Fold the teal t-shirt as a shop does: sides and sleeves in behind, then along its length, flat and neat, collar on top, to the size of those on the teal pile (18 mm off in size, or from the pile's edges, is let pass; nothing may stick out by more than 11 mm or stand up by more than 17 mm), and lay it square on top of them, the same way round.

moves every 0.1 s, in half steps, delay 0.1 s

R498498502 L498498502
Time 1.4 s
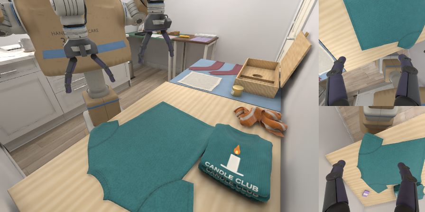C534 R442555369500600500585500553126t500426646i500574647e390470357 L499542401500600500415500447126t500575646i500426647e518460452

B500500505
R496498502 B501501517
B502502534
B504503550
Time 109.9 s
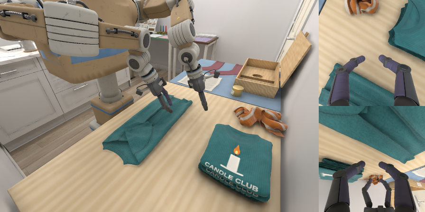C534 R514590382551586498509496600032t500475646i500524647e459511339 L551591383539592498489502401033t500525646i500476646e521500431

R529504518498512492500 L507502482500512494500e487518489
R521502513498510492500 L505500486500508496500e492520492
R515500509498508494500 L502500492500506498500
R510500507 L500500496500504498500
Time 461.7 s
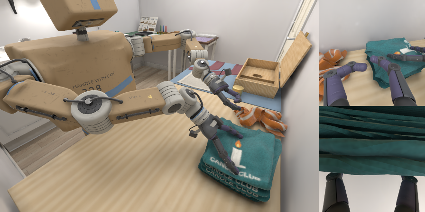C534 R562596327572557460549500587126t500427646i500574646e458556328 L578583367551539423420487441004t500504644i500484611e540541477

Lt500534509i500480531
Lt500551506i500454536
Ri500499501 Lt500549499i500446522
Lt500537494
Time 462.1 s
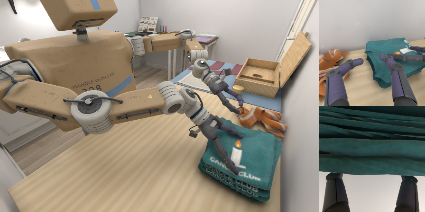C534 R562596327572557460549500587126t500427646i500574646e458556328 L578583367551539423420487441077t500546653i500452647e540541477

Lt500522494i500484498
Li500496498
Li500499499
R496498500 Lt500494500i500507500
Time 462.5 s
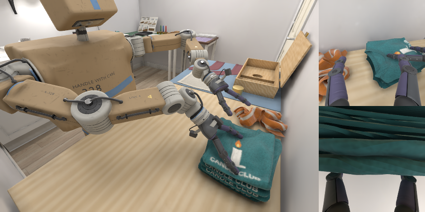C534 R562596327572557460549500587126t500427646i500574647e458556328 L577583367551539423420487441126t500575646i500426647e540541477

R496494500i500499500 Lt500487500i500512500
R496490500 L498496500500502502500i500511500
R496480500 L500496498t500491499i500510499
R496472500t500499500 L502496498498504504500t500494499i500510499
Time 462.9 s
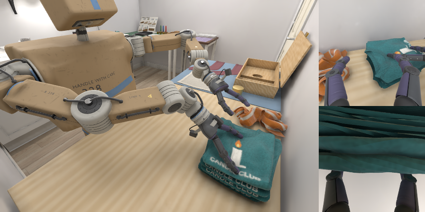C534 R562595327572557460549500587126t500427647i500574647e458556328 L578583367550539423420486441108t500562646i500439647e540541477

R494472500 L502496496498504504500t500494500i500511500
R494474500500498500500i500501500 L502496496498504504500t500494500i500512500
R494480500498494498500 L502494494498506506500t500493500i500512500
R494486500498490496500 L504494494496506506500t500492500i500512500
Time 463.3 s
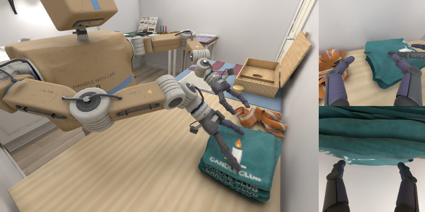C534 R562590327572557461548500588126t500426646i500574647e458554327 L579583366547539421419483444086t500554646i500452647e540541477

R492492502498488496500 L504494494496506506500t500492500i500512500
R488494501498486496500 L504496496496506506500t500492500i500512500
R486496503498484496500 L506496496498506508500t500492500i500512500
R484496505500484494500 L506496494498506508500t500492500i500505500
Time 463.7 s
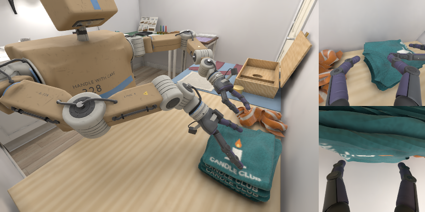C534 R561589327577554466540500592126t500426646i500574647e455556319 L580582365541539418417478448061t500544646i500467647e540541477

R482496505500486494500 L504496494496506506500t500489500i500505500
R478496507498486496500 L504496496496506506500t500488500
R475496509498486496500 L504496496498506506500t500499500
R473496510498486496500 L504494494498504504500t500493498i500515496
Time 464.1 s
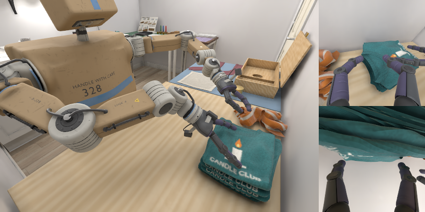C534 R557589329582551474530500595126t500426646i500574647e451558312 L582582364535539415417472452042t500531646i500472647e540542476

R473498508498486496500 L502496496498504504500t500496500i500501500
R473498508498486496500 L502496498t500490498i500510497
R480498507498488496500 L500496498498502502500t500499501i500494502
R486496505500492498500
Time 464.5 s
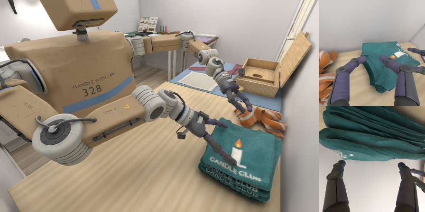C534 R552589331586548482520501598126t500426646i500574647e447560305 L583582363532539414416469455028t500525645i500481645e540542476

R492498502
Li500497500
hold
R496496500
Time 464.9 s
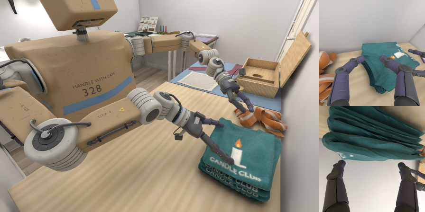C534 R552589331586548484518500598126t500426646i500574647e446560305 L583582363532538413416469455037t500527646i500474646e540542476

hold
R498496502500498498500 L498496504 B500501498
R502496506 L499496510500498500500 B500502495
R503496510500496500500 L499498516 B500503491
R507496516500494500500 L499498520500496500500 B499504488
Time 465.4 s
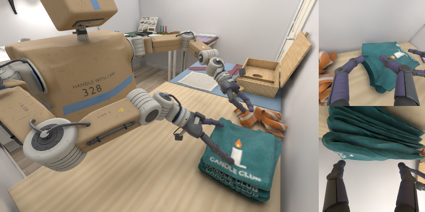C534 R552589331587547484518500598126t500426646i500574647e446560305 L583582363532538413416469456037t500527646i500474646e541542476

R507496518500494500500 L499496522500494500500 B499505485
R509498521500494500500 L500496528500492500500 B499506483
R511498523500492500500 L502496532500492500500 B500507480
R513498525500490500500 L504498534500492500500 B500507479
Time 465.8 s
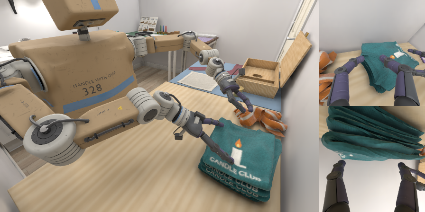C534 R552589332586548484518500598126t500426646i500574647e444559309 L583582364532538413416469456037t500527646i500474646e545543478

R513496525500490500500 L502496534500492500500 B499508478
R510496527500490498500 L502496536502490500500 B499508477
R510494529500492498500 L502494538500490500500 B499508477
R513496525500492500500 L502496534500490500500 B499508477
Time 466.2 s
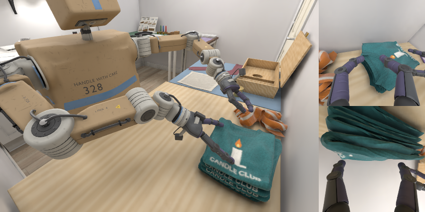C534 R552589332587547484518500598126t500426646i500574647e441559313 L583582363532538413416468455037t500527646i500474646e549543479

R513496525500492500500 L500498534500492500500 B499508478
R511498523500492500500 L502496532500492500500 B500507480
R507498520500492500500 L500496528500494500500 B500506482
R507498516500492500500 L501496522500494498500 B499505484
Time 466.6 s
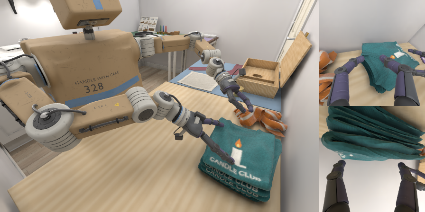C534 R552589331586548484518500598126t500426646i500574647e439558317 L583582363531538413416468456037t500527646i500474646e553543479

R505496514 L499496520 B499504487
R501496512500496500500 L497496516500496500500 B500504491
R500496506 L499496510 B500503494
R500498502
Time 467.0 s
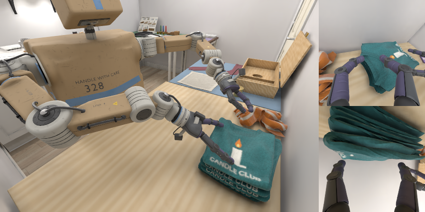C534 R552589331586548484518501598126t500426646i500574647e438558319 L583582363531538413416468456037t500527646i500474646e555544479

hold
hold
hold
hold
L500496500
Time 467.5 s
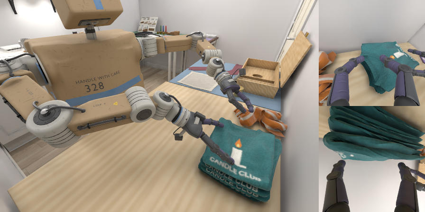C534 R552589331586548484518501598126t500426646i500574647e438558319 L583582363531538413416468456037t500527646i500474646e555544479

R496500500 L504496496
R496502502 L512496493
R498506502 L519496491500502502500
R498506502 L525496487498504504500
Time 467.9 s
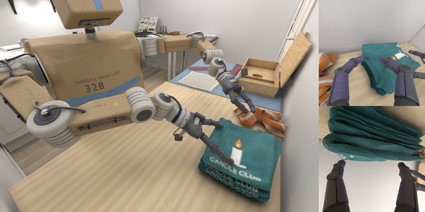C534 R552590331586548484518500598126t500426646i500574647e438558319 L586582361530539413416468456037t500527646i500474646e556543478

R498508500 L529498486496506506500
R498508500500500498500 L529498484496508508500
R498510500 L527498486498508508500
R496510502 L525498485496506508500
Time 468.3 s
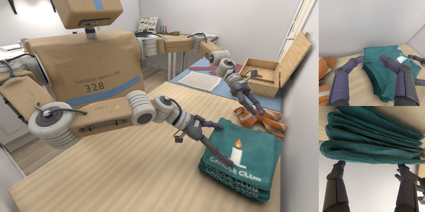C534 R552592331587547484518500598126t500426646i500574647e438560319 L592582358524538411416462462037t500527646i500474646e557544474

R496510502 L525498485496506508500
R498508502 L523498483496508508500
R498506502 L521498483496508508500
R496504502 L517500483496508508500
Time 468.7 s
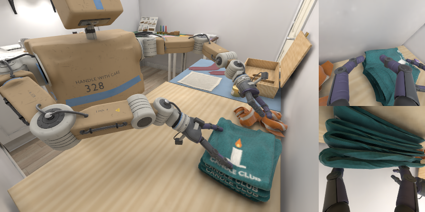C534 R552594331587547484518500598126t500426646i500574647e438561320 L597583355516536408416456468037t500527646i500474646e558545468

R496502500 L517500483496508508500
Rt500500499 L515500481496506508500
L511500481496506506500
L509502481498508506500
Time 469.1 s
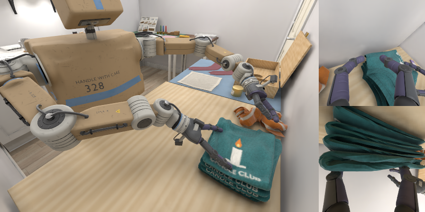C534 R552595331587547484518500598126t500426646i500574647e438561320 L601583351510534406417451474037t500527646i500474646e558547461

Ri500499499 L509506483498508508500
L509508483496506508500
L509512483496506508500
L507514482496506506500
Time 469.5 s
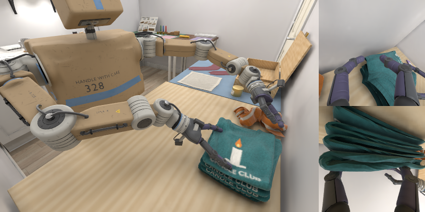C534 R552595331587547484518500598126t500425645i500574646e438561320 L603586347502532405419445480037t500527646i500474646e558550453

Rt500500501i500500501 L505518484498504504500
L503518484
L503518484
L501516484
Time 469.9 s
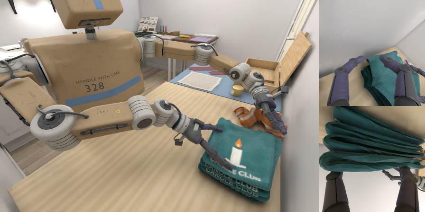C534 R552595331587547484518500598126t500425646i500574646e438561320 L605590343500531405420443482037t500527646i500474646e557554445

L501514488
L498508492
L496504496
hold
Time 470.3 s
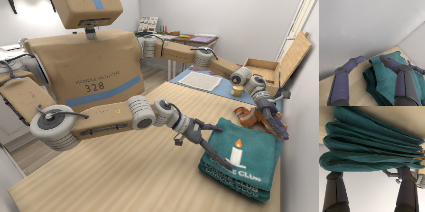C534 R552595331587547484518500598126t500425646i500574647e438561320 L606593341500531405420443482037t500527646i500474646e556556440

Ri500499501 L496498502
hold
Ri500499500
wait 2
L492494502
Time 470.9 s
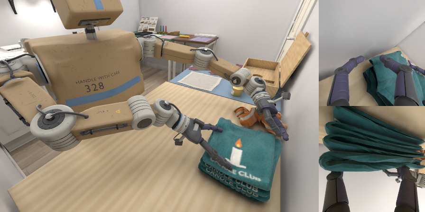C534 R552595331587547484518500598126t500425646i500574647e438561320 L606594341500531405420444482037t500527646i500474646e555557440

L492492504
hold
hold
hold
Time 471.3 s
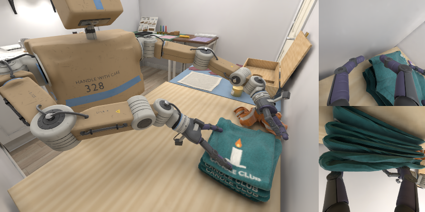C534 R552595331587547484518500598126t500425646i500574646e438561320 L606593341500531405420444482037t500527646i500474646e556556441

hold
hold
R498500502
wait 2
R496498500
hold
R496500500
hold
